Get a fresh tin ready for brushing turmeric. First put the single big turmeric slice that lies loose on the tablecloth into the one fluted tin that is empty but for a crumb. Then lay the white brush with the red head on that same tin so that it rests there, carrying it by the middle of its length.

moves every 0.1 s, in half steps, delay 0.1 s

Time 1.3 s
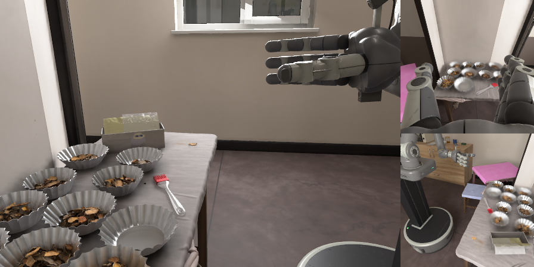C519 R534513378401507511512503599152t500408676i530590678m500590678r470590678e620412382

hold
Ri500503499r500503499
Ri500513494r500513494
Ri500520490r500520490
Ri500528483r500528483
Ri500522485r500522485
Ri500512491r500512491
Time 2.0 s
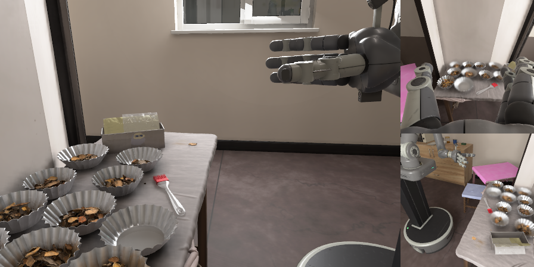C519 R534513378401507511512503599152t500407676i530615665m500590678r470615665e620412382

Ri500506494r500506494
hold
Rt500501500m500499500
R492502508500500498500t500509500m500491500
R481508520499500496500t500512500m500488500
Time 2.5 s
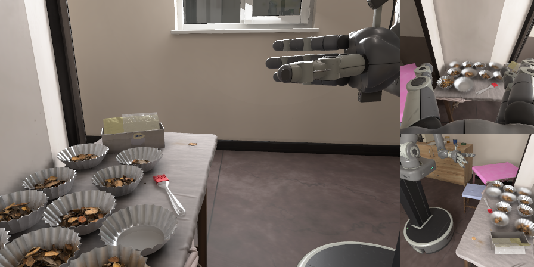C519 R534513378401507511511502599152t500408676i530619662m500589678r470619662e620412382

R464514534498502491500t500511500m500489500
R451518545497504487500t500509499m500490499
R440522557497504481500t500508499m500489499
R432526565496504476500t500507500m500489500
R426528572494504474500t500506500m500488500
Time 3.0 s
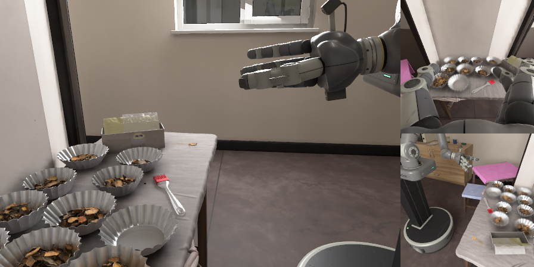C519 R521518389403519514515503599122t500424676i530619662m500570678r470619662e612410387

R426528572493504469500t500507500m500488500
R429530575494506467500t500508500m500488500
R431530577494506467500t500508500m500488500
R433530578494506466500t500509499m500488498
R434530580493506463500t500509499m500488493
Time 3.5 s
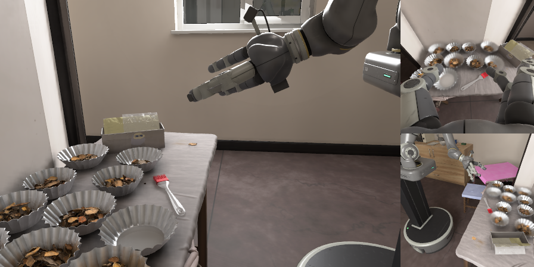C519 R501528410413546517521504598095t500434676i530619662m500552678r470619662e600405403

R438530583492506465500t500510500m500488488
R441532584492506465500t500510500m500487484
R447536586492504465500t500510500m500489488
R455538590492504465500t500510499m500496494
R462538593494506466500t500512491m500498499
